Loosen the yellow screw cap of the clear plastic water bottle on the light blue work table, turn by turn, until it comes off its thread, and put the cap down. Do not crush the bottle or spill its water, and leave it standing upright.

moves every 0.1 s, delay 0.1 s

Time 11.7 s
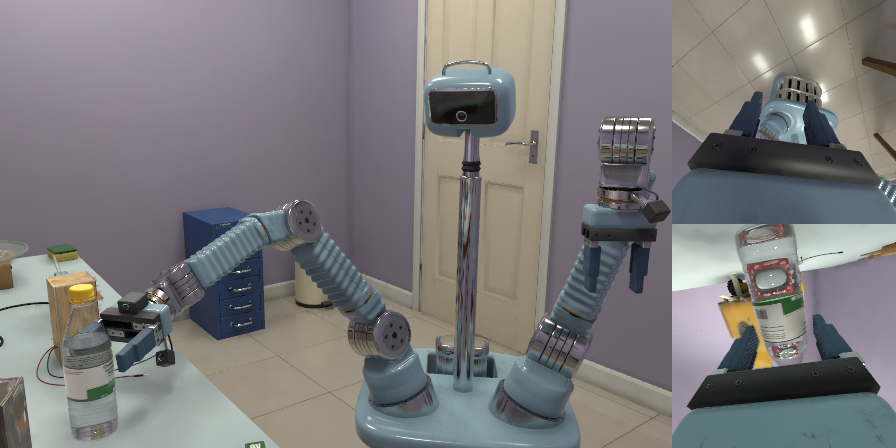C512 R411589442473515405596500472077e475565564 L606574472500600500400500509058e638555534

R495499478499500501496
R496498489
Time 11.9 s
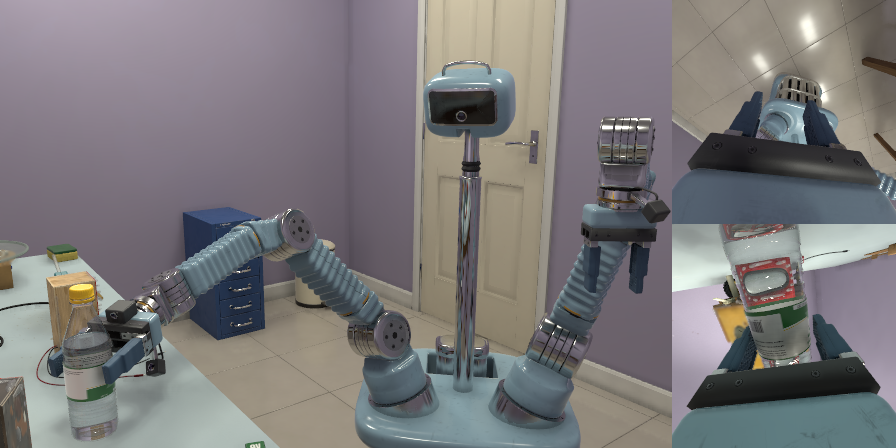C512 R409589436472515405596500472073e471569558 L606574472500600500400500509058e638555534

R498498495500500500496
R500497499
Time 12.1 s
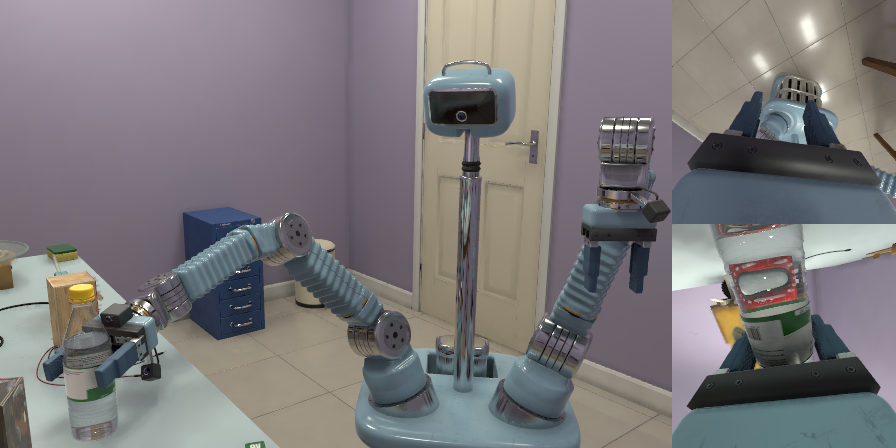C512 R408590434472514405596500472069e470571556 L606574472500600500400500509058e638555534

R501497500500500500496
hold
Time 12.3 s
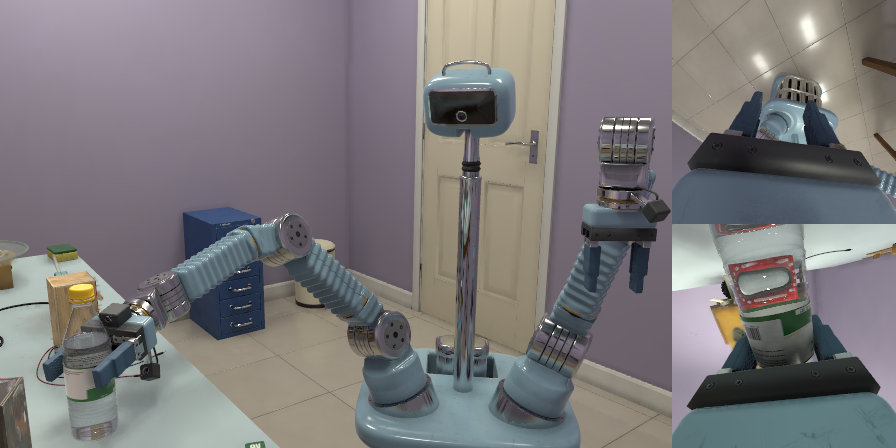C512 R408589434473514405596500472067e470571555 L606574472500600500400500509058e638555534

R501498501499500500496
hold
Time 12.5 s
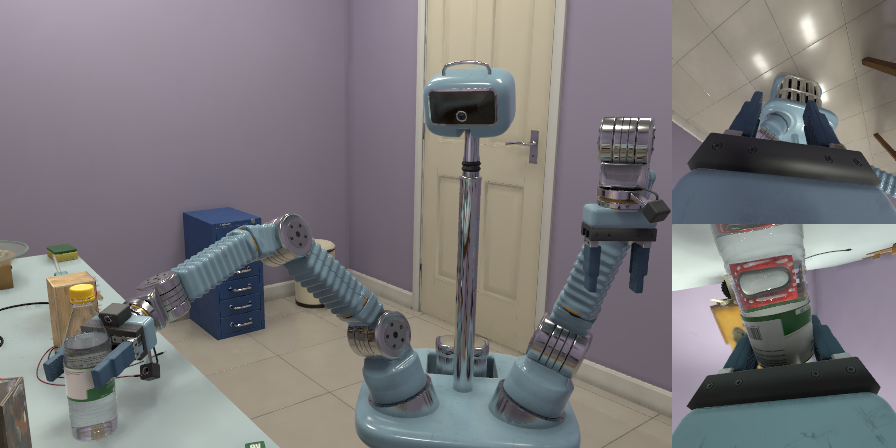C512 R408589434473514405596500472066e470572555 L606574472500600500400500509058e638555534

R501497500500500500496
R501492500
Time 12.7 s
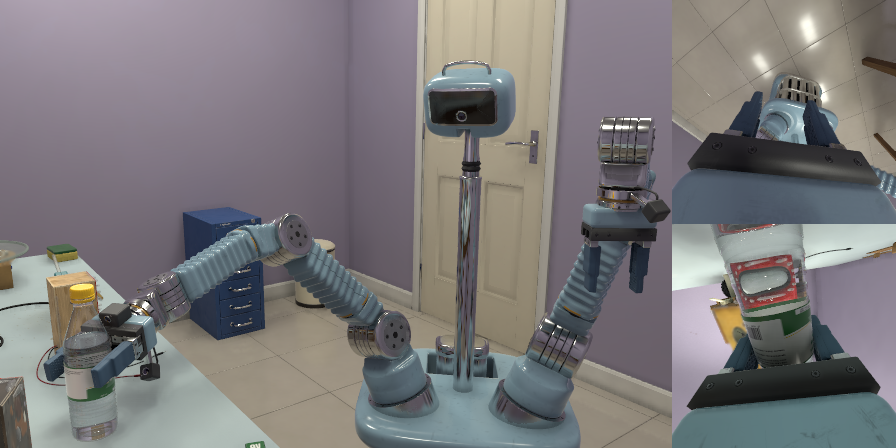C512 R408589434473514405596500472066e470572555 L606574472500600500400500509058e638555534

R501485500
R502478501
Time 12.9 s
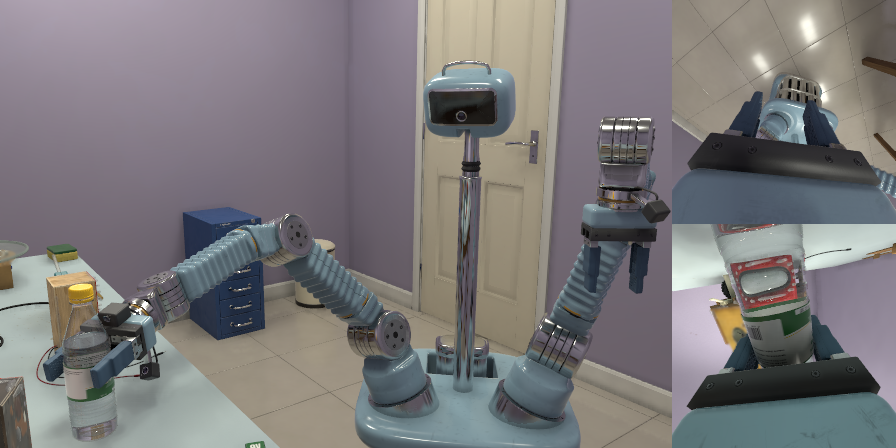C512 R408588434473514405596500472065e470572555 L606574472500600500400500509058e638555534

R502479502
R501484502
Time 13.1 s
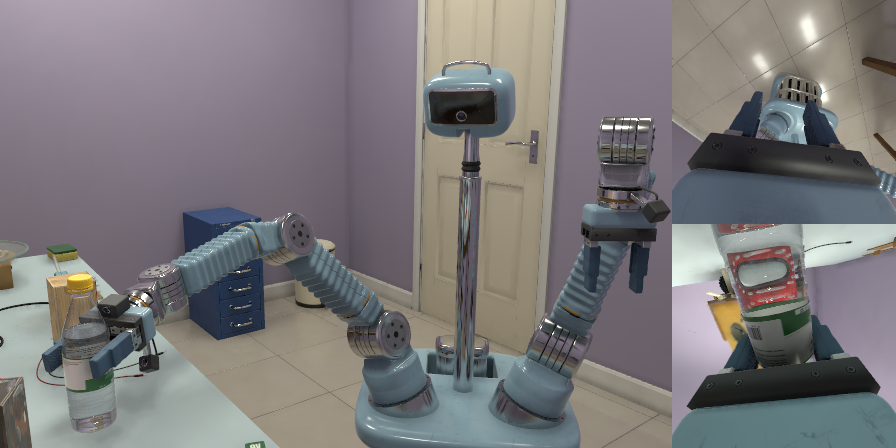C512 R408585434473514405596500472065e471571554 L606574472500600500400500509058e638555534

hold
hold
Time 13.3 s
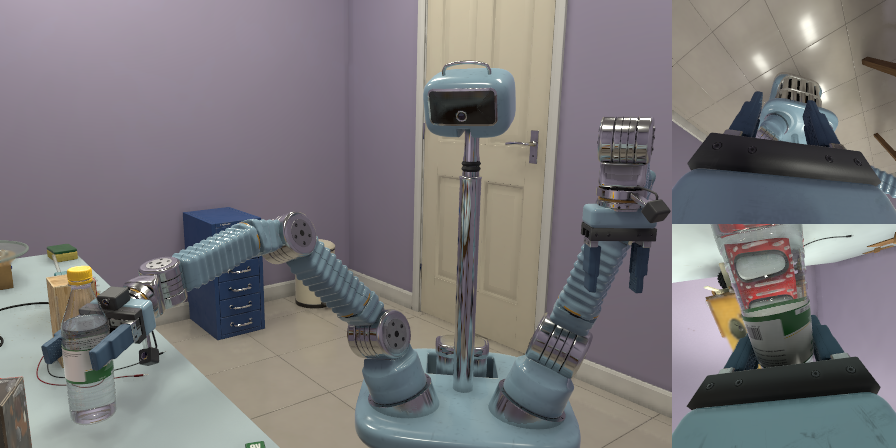C512 R408583434473514405596500472065e472570554 L606574472500600500400500509058e638555534

hold
R513497505500498501500
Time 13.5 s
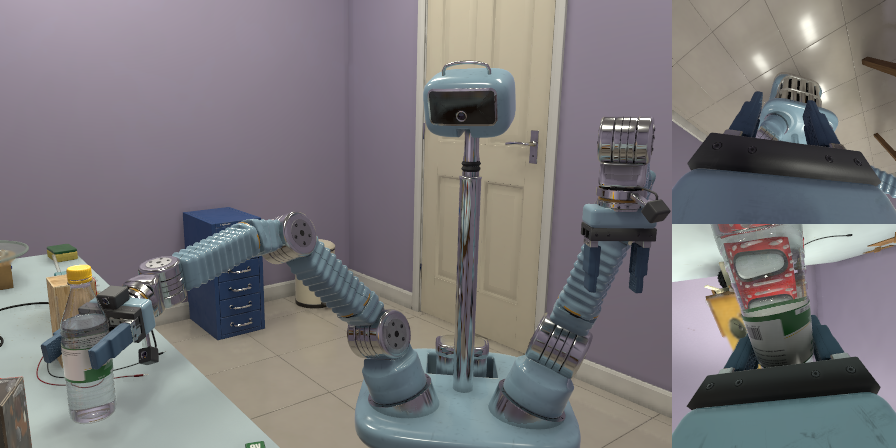C512 R408582434473514405596500472065e472570554 L606574472500600500400500509058e638555534

R527497510500495502500
R542496517500492502500
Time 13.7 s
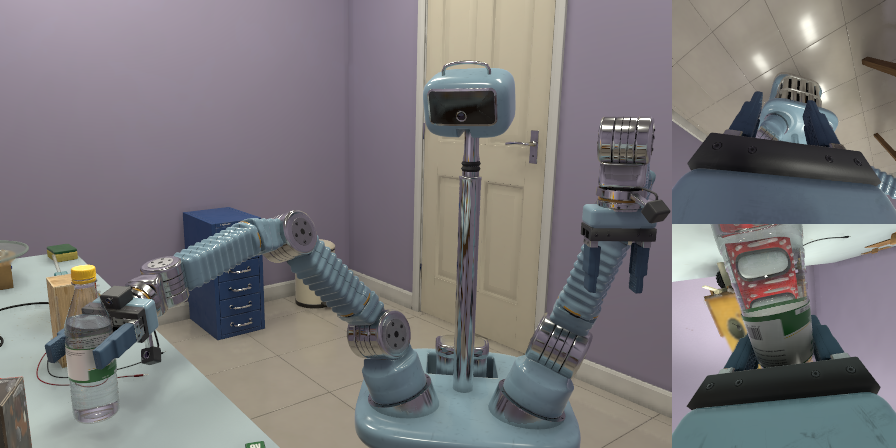C512 R411582435474514404596500474065e472570555 L606574472500600500400500509058e638555534

R552498520501489502500 L499498501500501501500
R559498522501487502500 L489496504498504501500
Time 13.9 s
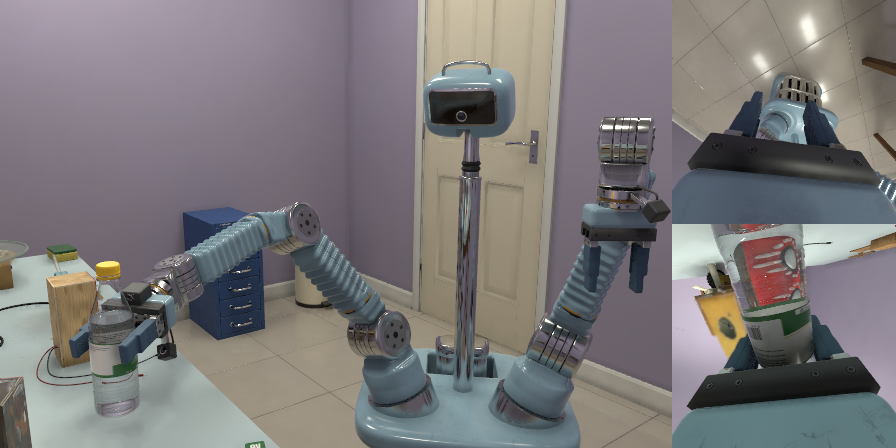C512 R419582438479513403598502479065e475566560 L606574472500600500400500509058e638555534

R561498522501486503500 L477492508496508501500
R560498523500487503500 L463488514493511502500
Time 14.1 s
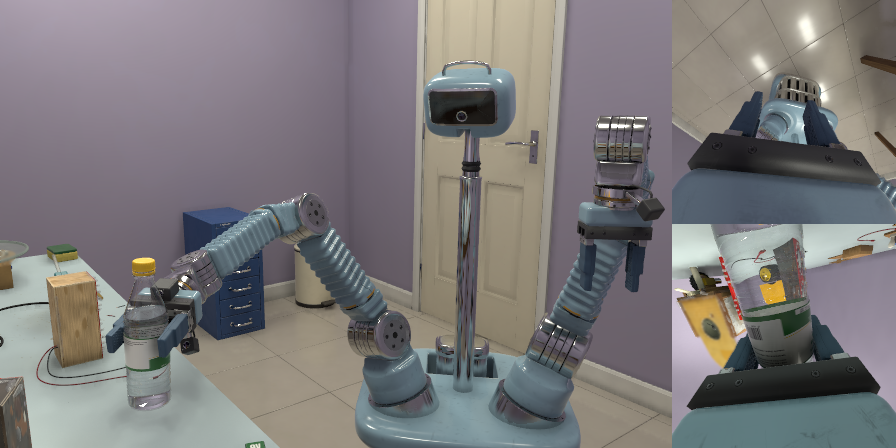C512 R431582443487514402599503488065e479562566 L604573472500600499401500512058e637555534

R561498523500487504500 L454486517492514503500
R561498523500487504500 L449485519491515503500
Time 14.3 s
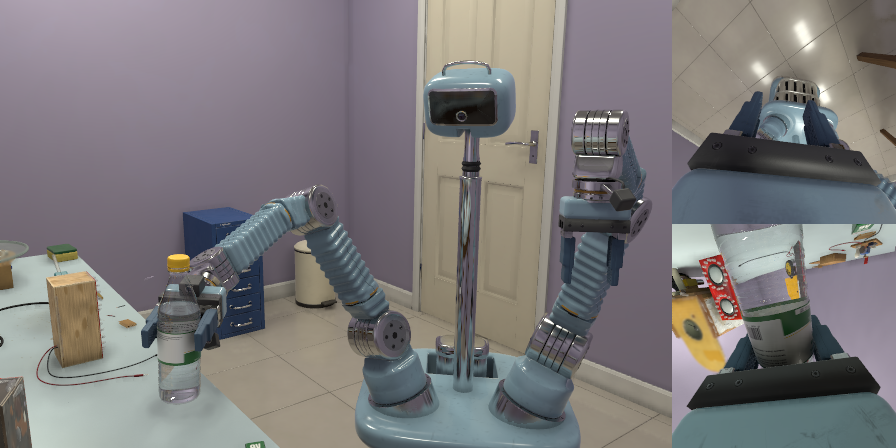C512 R442582447495513401600506496065e484559572 L596571475498600494402499520058e636554534

R561498523500486505500 L447484518491516504500
R561498523500486506500 L447484519492516505500
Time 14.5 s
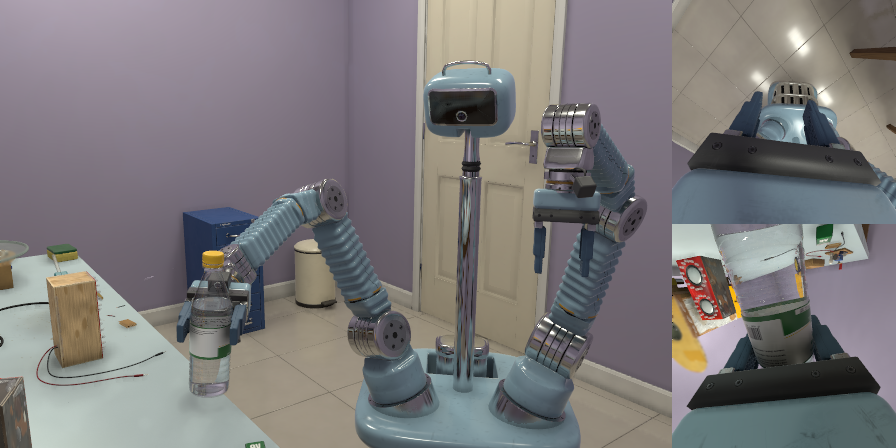C512 R454582452503513401600509504065e489556577 L585568479495599488405499531058e633554535

R560498523500486506500 L448484519492516505500
R560498524499486507500 L447484519492516506500
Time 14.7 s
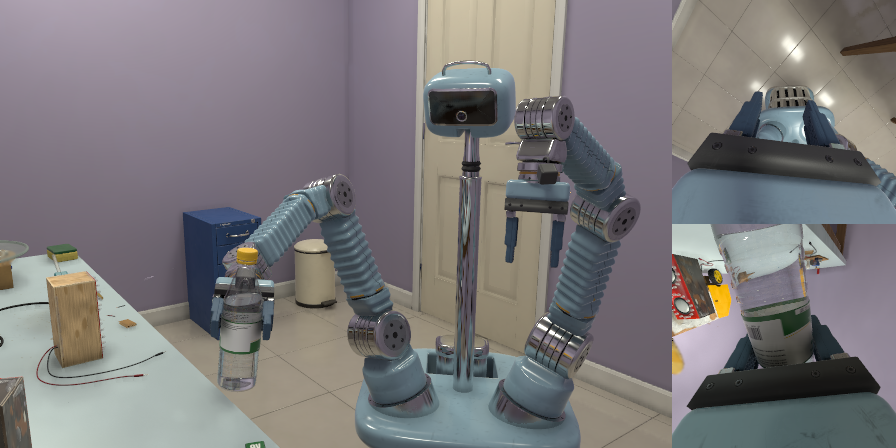C512 R465582456512513402598513513065e494554581 L574565482491598484409498541058e630553535

R559498524498486508500 L447484519493516506500
R560498524498486509500 L447484519493516506500
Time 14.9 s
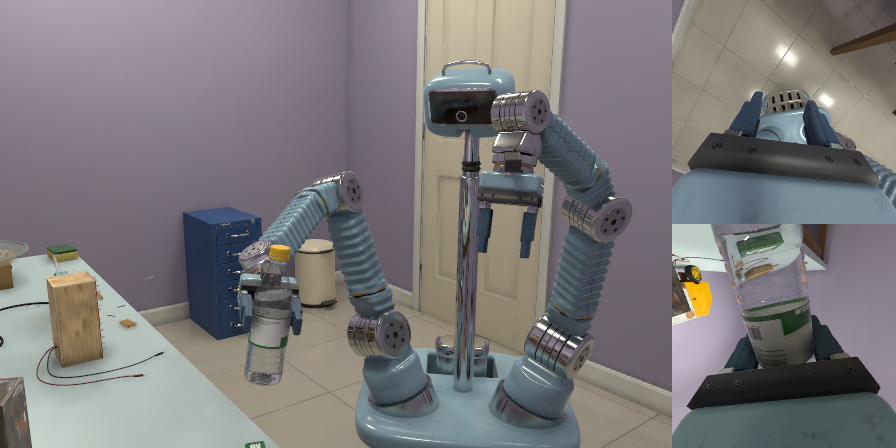C512 R477582461520513403596517522065e499553586 L564562485485597479414498551058e625553534

R560498524498486509500 L446484520493516507500
R561497525497486509500 L447484520493516508500
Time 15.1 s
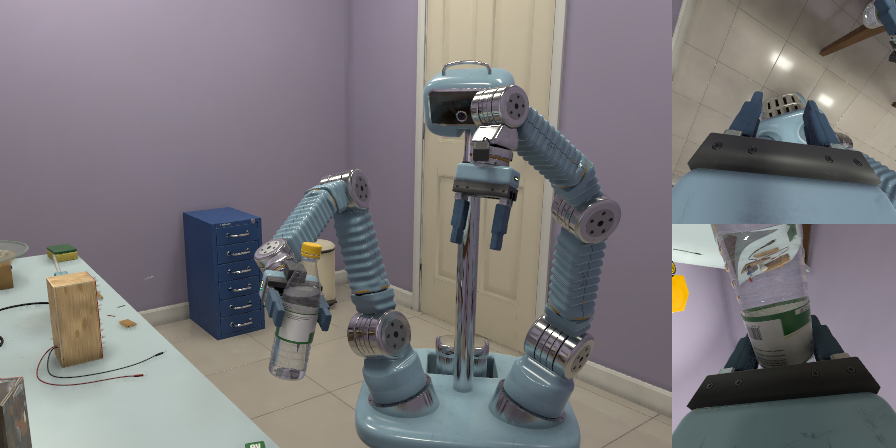C512 R488582466528513405592524530065e503552590 L553559489480595477420498560058e620554533

R560497524496485510500e521500519 L449484519494515508500
R559498524496485510500 L456486516495513506500
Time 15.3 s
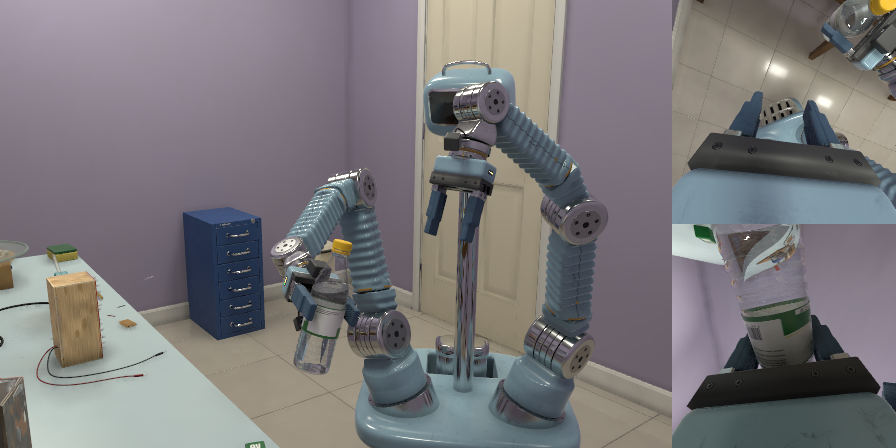C512 R500582471535513407588530538065e508552595 L542556493472593475428497569058e614554533

R556499523496486509500 L465489513496510505500
R548498521496489508500 L480493508
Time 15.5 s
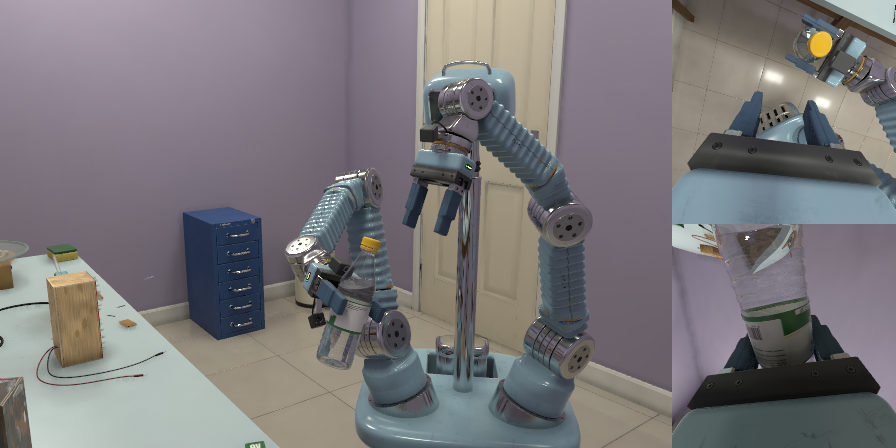C512 R511582475543513411582537545065e512552599 L533554496467591475434497575058e607555533

R537497516497491506500 L493496503499502502500
R521497509
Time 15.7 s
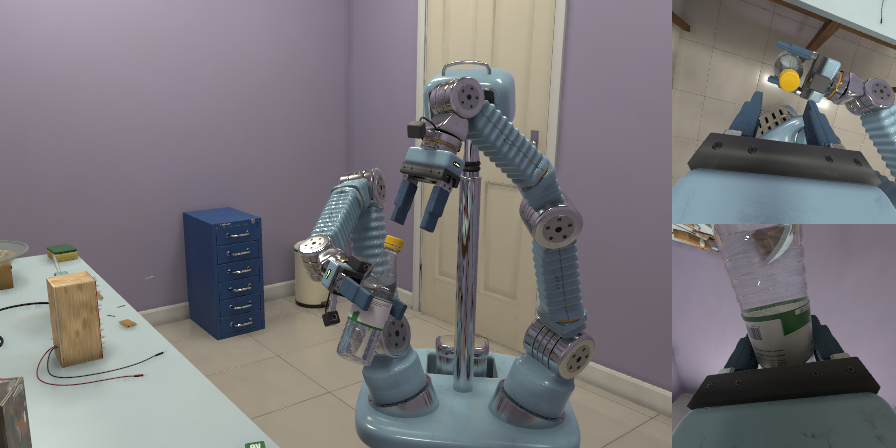C512 R521582480550513414575543550065e515553604 L530553497465590475436496577058e603556533

R509498504499498501500
hold
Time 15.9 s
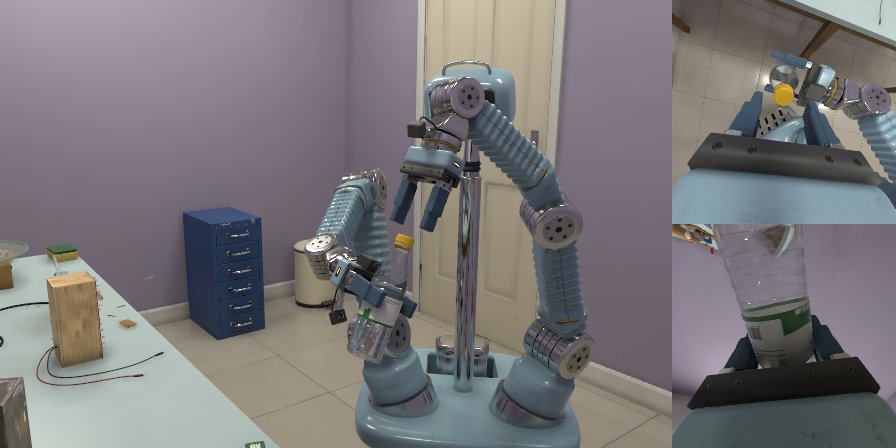C512 R523582481551513415574543551065e516553604 L530553497464590475436496577058e603556533

hold
hold
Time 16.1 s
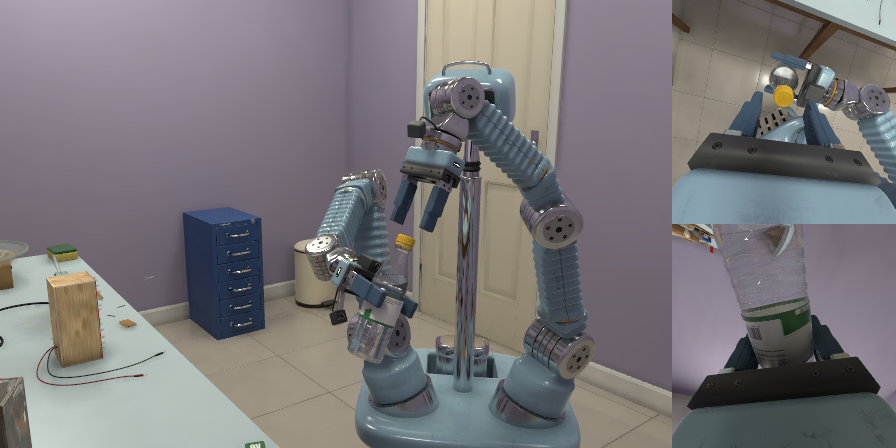C512 R523582481551512415574543551065e516553604 L530553497464590475436496577058e603556533

L499504499500500500493
L496510497
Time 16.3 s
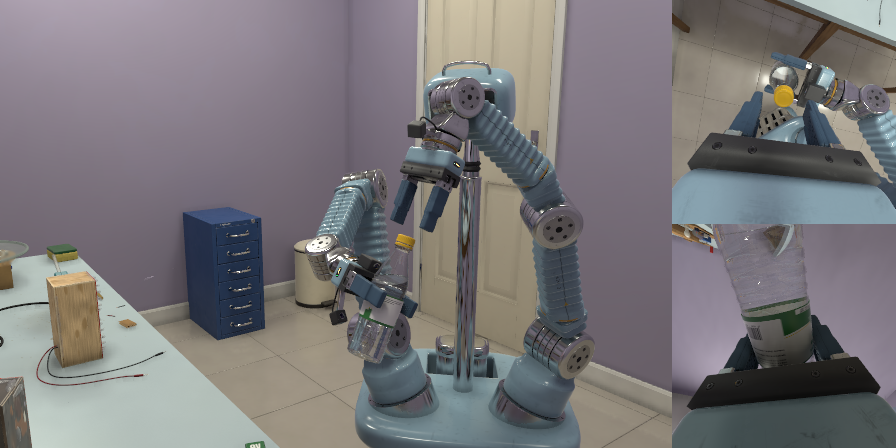C512 R523582481551512415574543551065e516553604 L530553497464590475436496577052e603556533

L495514496500500500494
R501498500500500501500 L496513496
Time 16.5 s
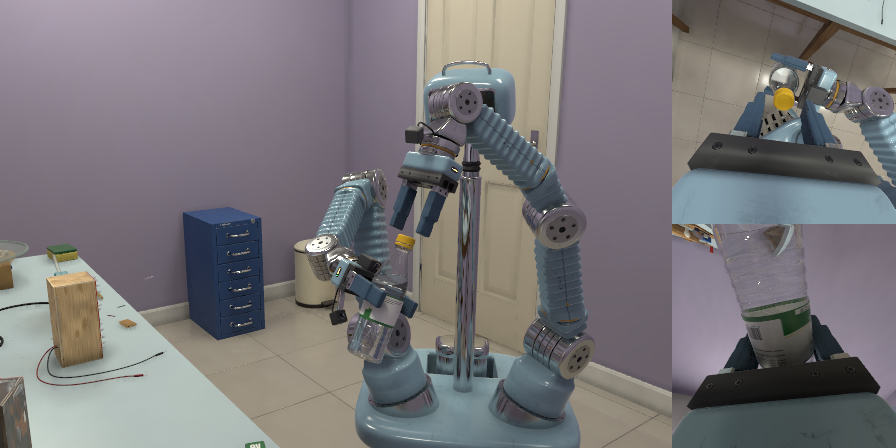C512 R523582481551512415574543551065e516553604 L529555496464590475436496577046e604556533

L497508498500500501493
L499503499
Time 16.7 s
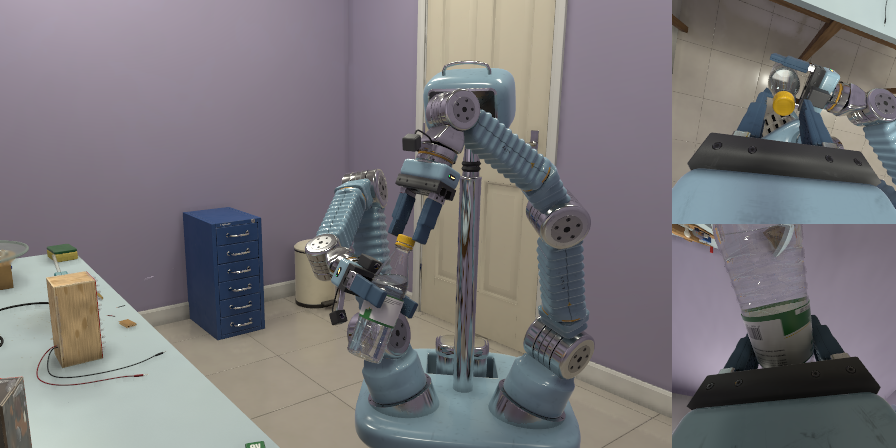C512 R523582481551513415574544551065e516553604 L528558495464590475436496577040e606556532

L501499501500500500493
hold
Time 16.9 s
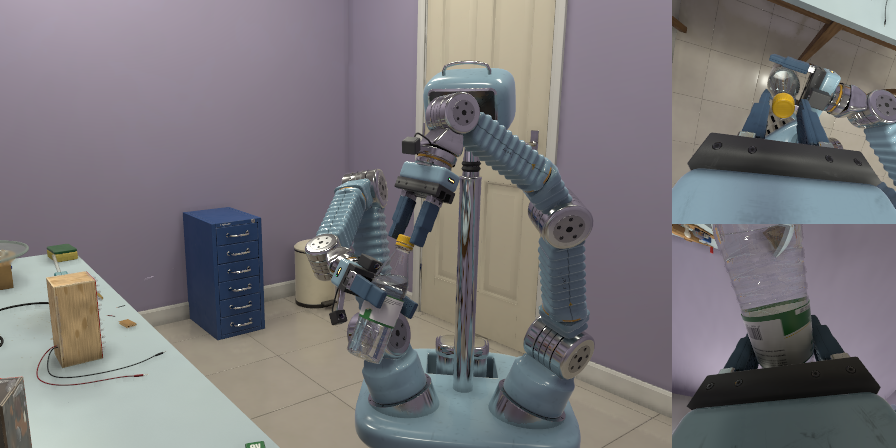C512 R523582481551513415574544551065e516553604 L527559495464590475436496577033e607556532

L501499501500500500493
hold
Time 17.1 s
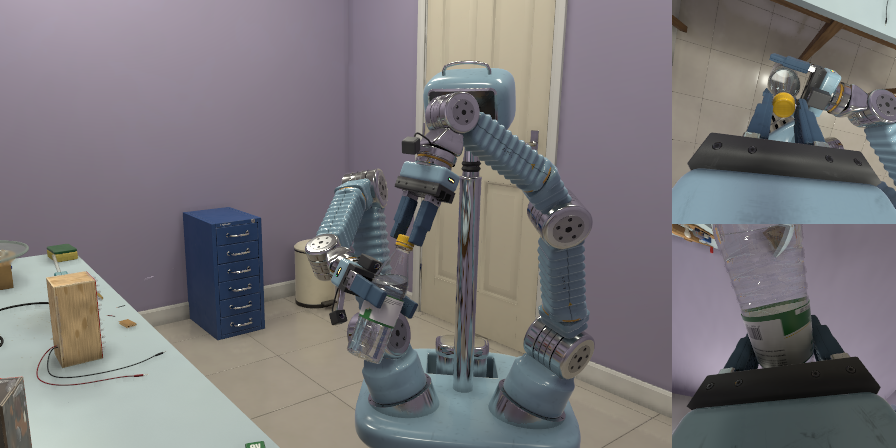C512 R523582481551513415574544551065e516553604 L527559495464590475436496577031e607556532

hold
hold
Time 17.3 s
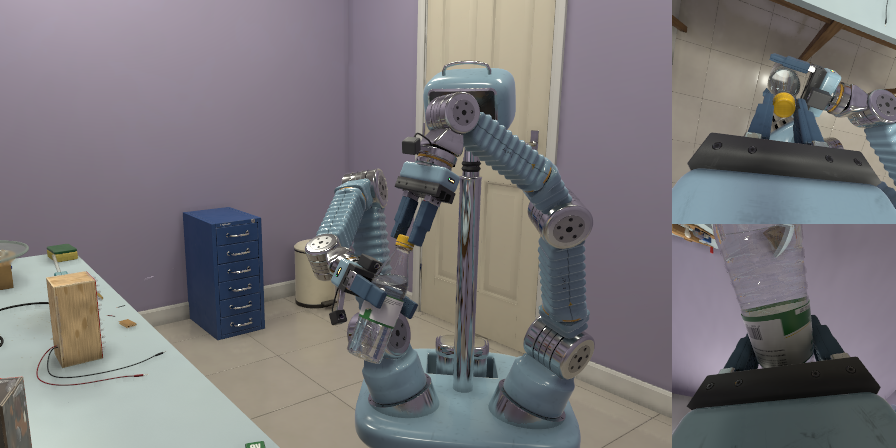C512 R523583481551513415574544551065e516553604 L527559495464590475436496577031e607556532

L500498501503493502493
L500498501506485504504
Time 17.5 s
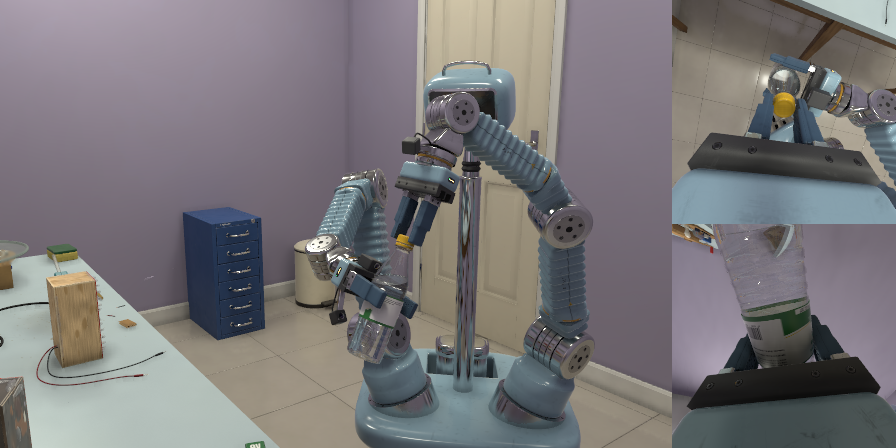C512 R523583481551513415574544551065e516553604 L527559495464590475436496577030e607556532

L500498500510474508500
R501497501499501500496 L501498501514466510500
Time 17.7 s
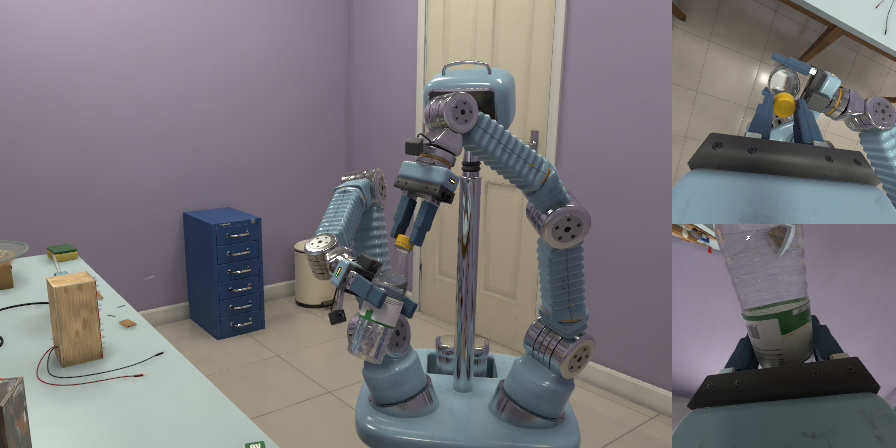C512 R523583481552513416573544552064e515553604 L527559495465590475428491569030e606556532

L501498501518457513500
L501498501520450515500
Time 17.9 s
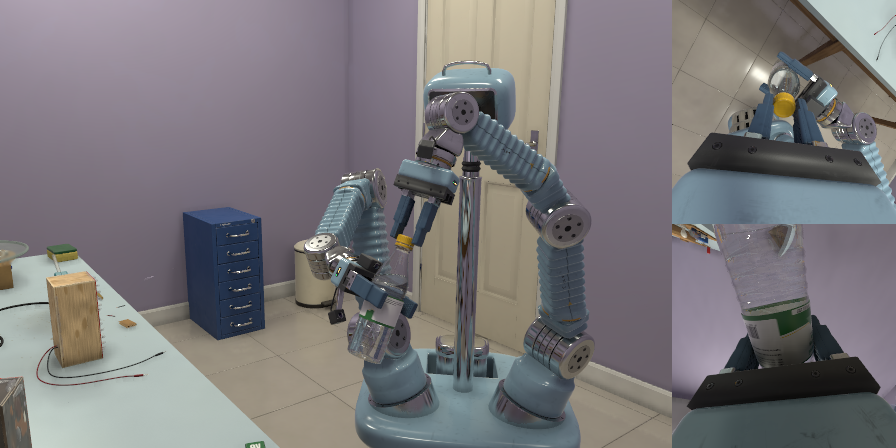C512 R523583481553514416573544553064e515553604 L527559495465590475415480548030e606556532

L501498501521447515500
L501498501522447515500
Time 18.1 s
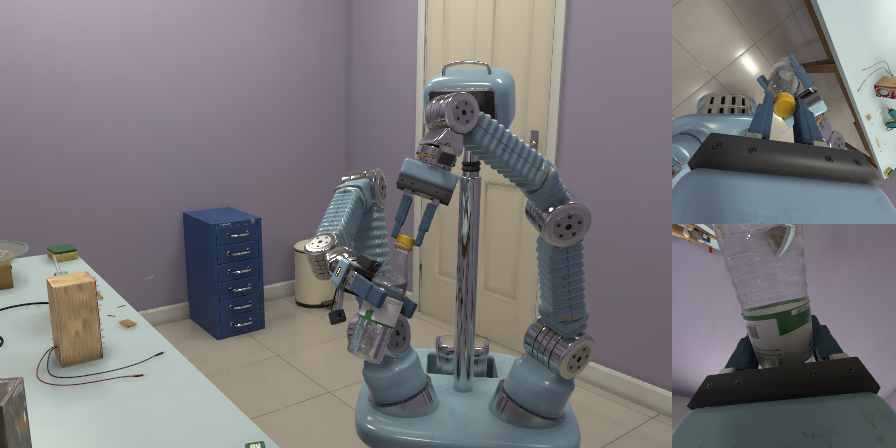C512 R523582481551513415573544551064e515553604 L527559495464590475407466512030e606555533

L500498501521448515500
R501498501 L501498501521448515500
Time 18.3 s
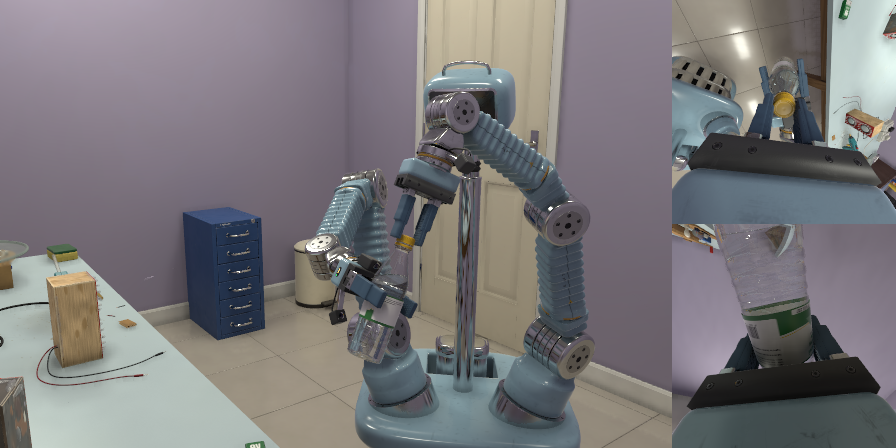C512 R523582481551513415574544551064e516553604 L527559495465590475413459473030e606555534

L501498501521448515500
L501498500521447515500
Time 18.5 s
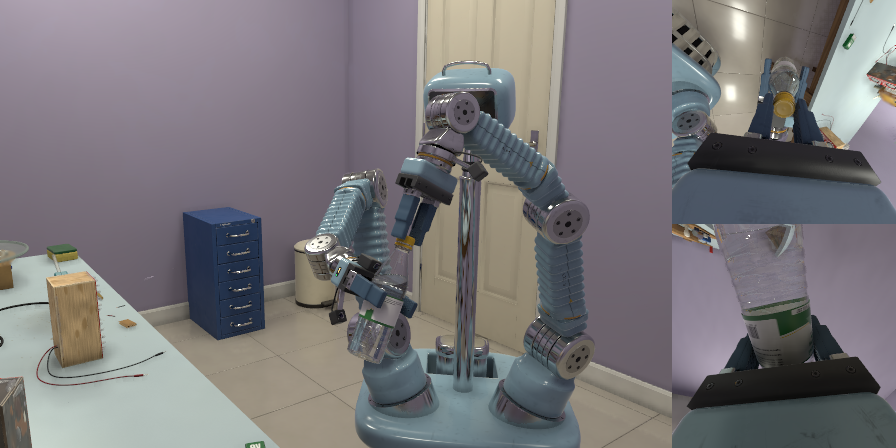C512 R523582481551513415574544551064e516553604 L528559495464590475433457439030e606555535

L500498500521448515500
L500497501521447515500
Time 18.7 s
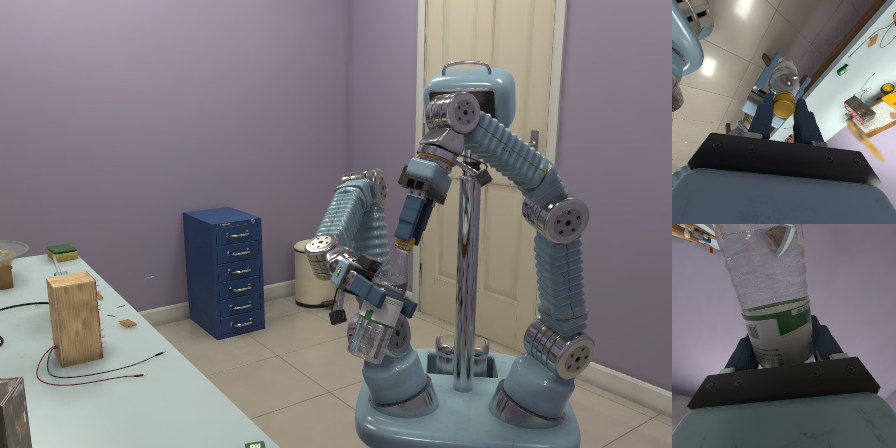C512 R523582481551513415574544551064e516553604 L528559495464590475464462415030e606554536

L501497501521447515500
L501497501521448515500
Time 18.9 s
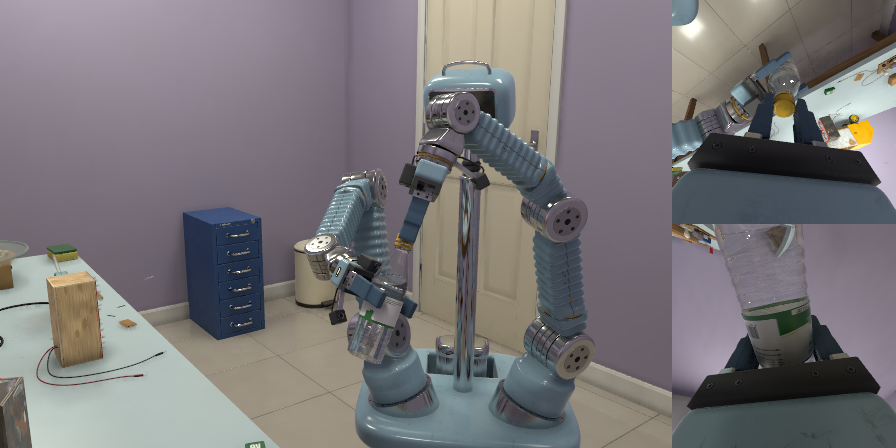C512 R523582481551513415574543551064e515553604 L527559495464590475501474403030e606554537

L501498500521448515500
L501498500521448514500
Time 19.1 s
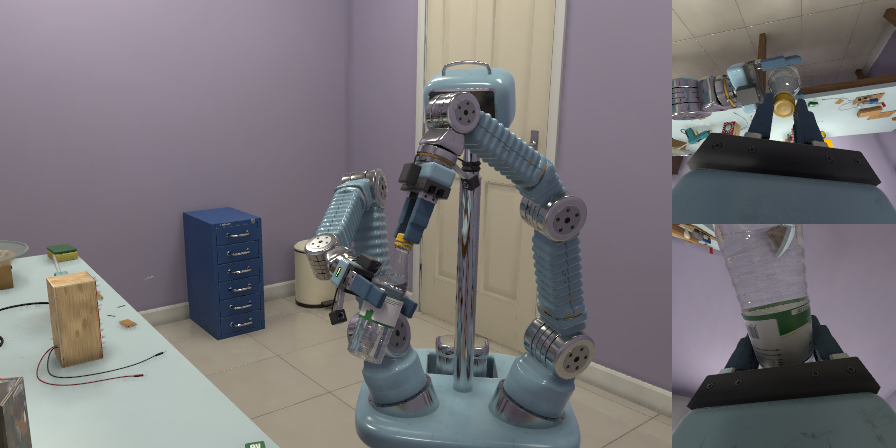C512 R523582481551513415574543552064e515553604 L528559495464590475537490408030e606554538

L501497501521447515500
L501497501521447515500
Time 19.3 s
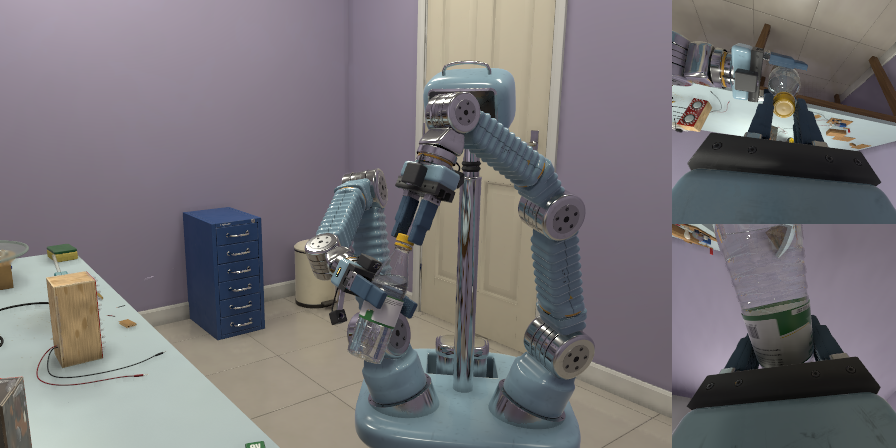C512 R523583481551513415574543552064e516553604 L528559495464590475567506426030e605554538

L501497501521447515500
L501498500521448515500
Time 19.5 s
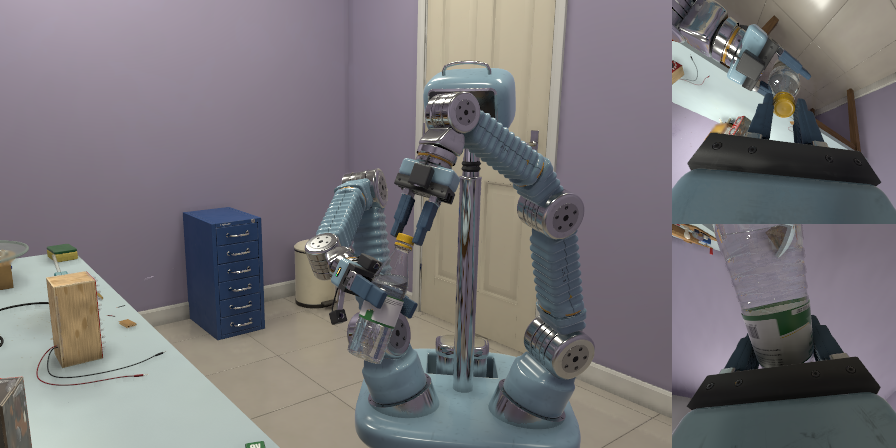C512 R523582481551513415574543552064e516553604 L528558495464590475588523458030e605554539

L501498500521448515500
L501497500521449514500
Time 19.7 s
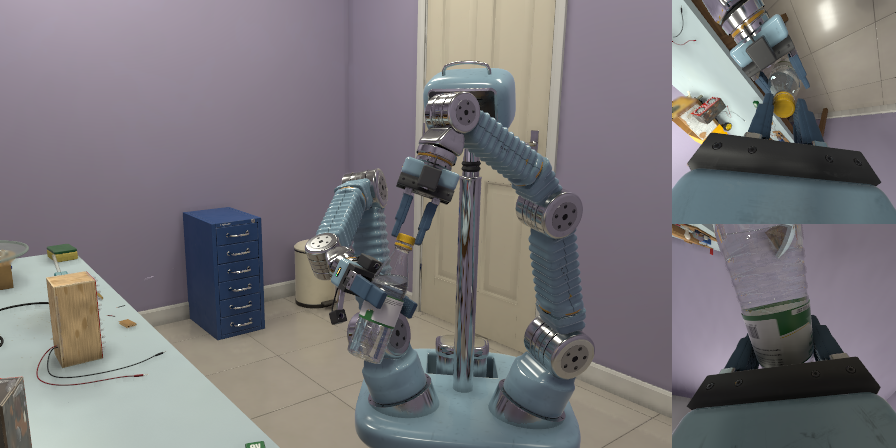C512 R523583481551514415574543552064e516553604 L528558495464590475593535494030e604554540

L501497501517458512500
L501498501512470509515
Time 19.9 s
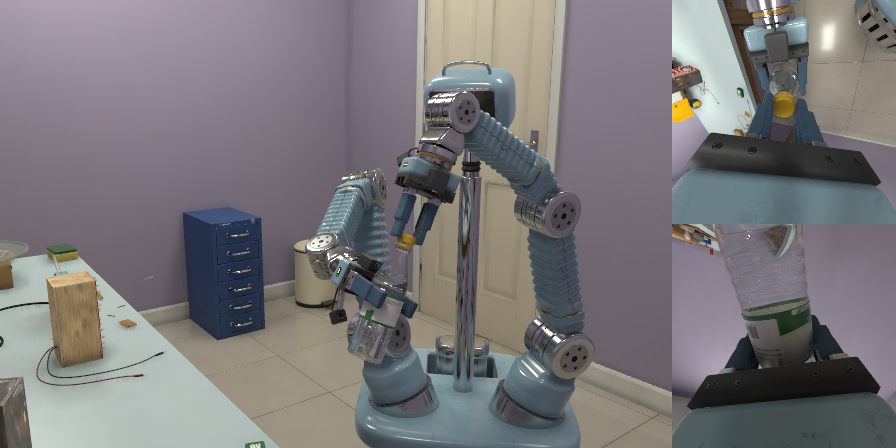C512 R523582481551514415574543552064e516553604 L528558495465590475585542531030e604554541

L502498501506484505500
hold
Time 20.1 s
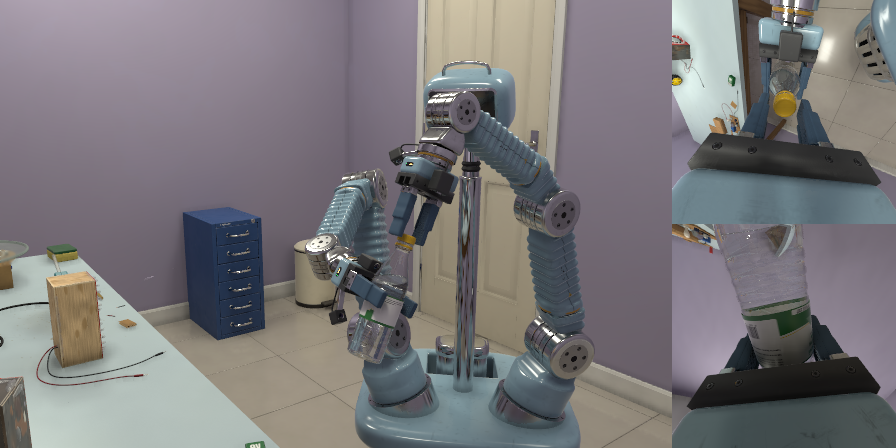C512 R523582481551513415574544551064e516553604 L528558495464590475576544548045e604553542

hold
R500498500500500500500 L500498501499502500514
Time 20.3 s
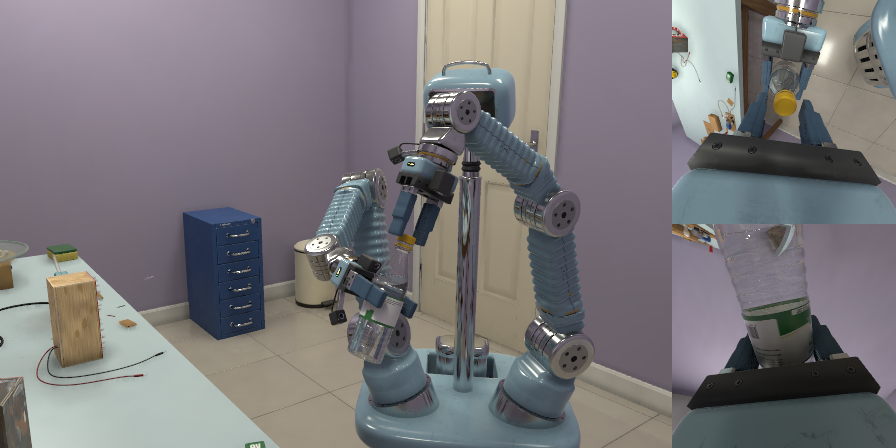C512 R523582481551513415574544551064e516553604 L528558495464590475574544550045e604553542

R499498500501500499500 L498497499497510497500
R497498498502499498500 L496496497493520493500
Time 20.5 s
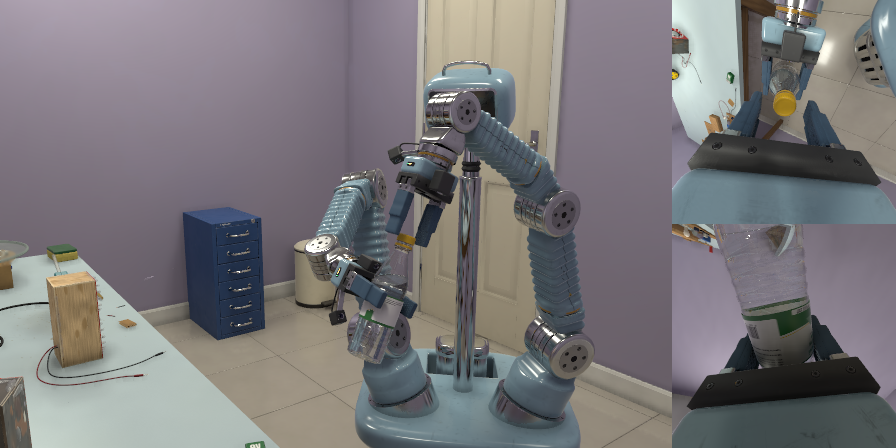C512 R523583481552513415574544551064e515553604 L527558495464590475576544548059e604553542

R494497496503498497500 L491495494487531492500
R490498494504498496500 L485494492482539494500
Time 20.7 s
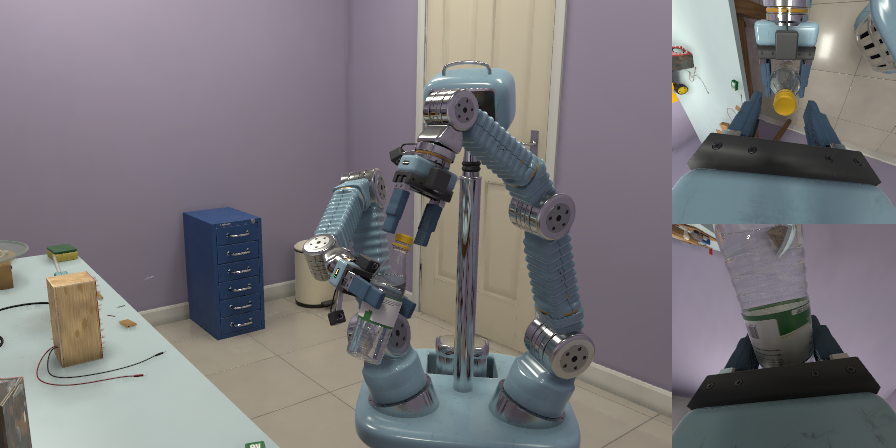C512 R522583480552513416574542553064e515553603 L526557494465590476585542533059e601554540

R487498493505497494500 L480493488477545498500
R485498491506497493500 L476492486473548501500
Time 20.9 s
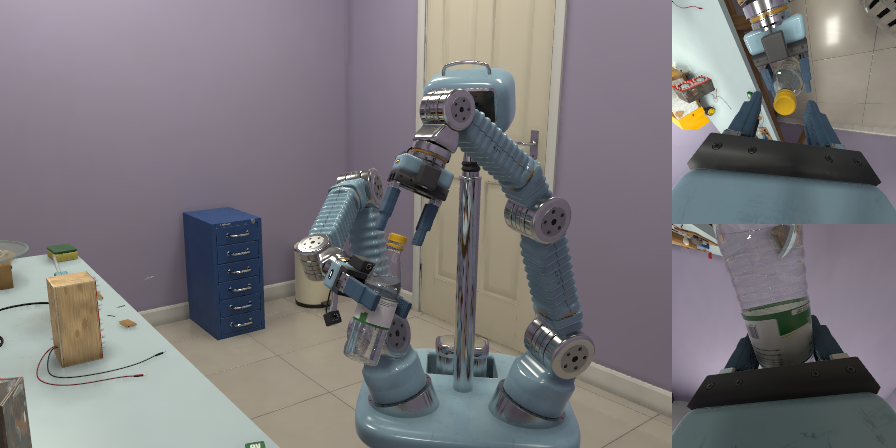C512 R520582479554514417575537555064e513552601 L523556492461589475591541502059e598556538

R483497489507496492500 L473491484468550505500
R482498489507496491500 L470491483466551509500
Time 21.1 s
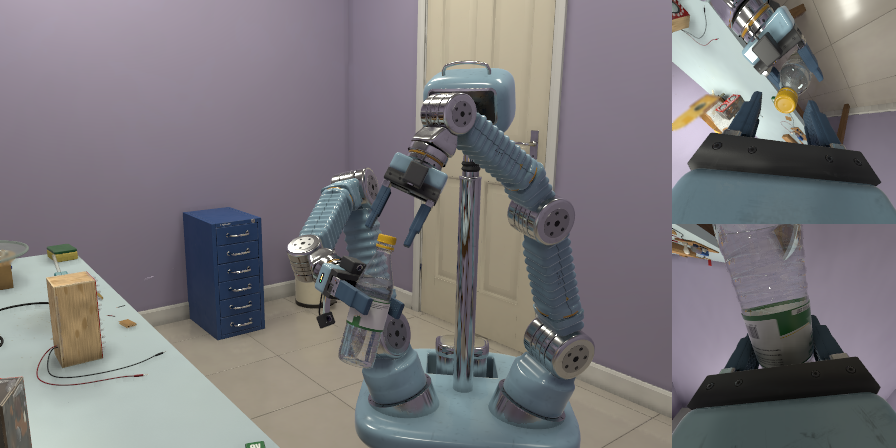C512 R517582477557515419575531559064e510552598 L517555489451583473585538464059e599556537

R481498489507496491500 L469492482465549514500
R482498489507496491500 L469493482466546517500
